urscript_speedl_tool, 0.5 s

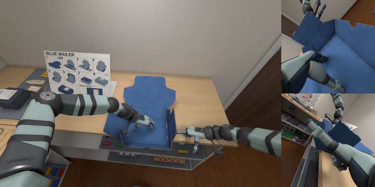R 227 665 262, -35 93 -10, -83 -25 50, 44, tips 103 16 35, 23 111 91, 5 34 54, -9 31 49. L 18 678 336, 2 100 0, -100 2 -10, 81, tips 13 12 103, 17 -88 105, 4 -90 105, -10 -90 102. Base. Head 6 49. Camera 1511, 0 75 66, 100 0 0

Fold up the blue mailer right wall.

speedl(in_tool([0.018, 0.049, -0.018, 0.48, -0.16, -0.04]), a=5) # right
rq_move(113) # right
set_thumb([0.000, 0.000, 0.000]) # right
set_index([0.003, 0.001, 0.001]) # right
set_middle([0.000, 0.000, 0.000]) # right
set_ring([0.000, 0.000, 0.000]) # right
speedl(in_tool([0.000, 0.000, 0.000, 0.00, 0.00, 0.00]), a=5) # left
rq_move(0) # left
set_thumb([0.000, -0.002, 0.000]) # left
set_index([0.000, 0.000, 0.000]) # left
set_middle([0.000, 0.000, 0.000]) # left
set_ring([0.000, 0.000, 0.000]) # left
set_base([0.000, 0.000, 0.000])
set_head([0.00, 0.00])
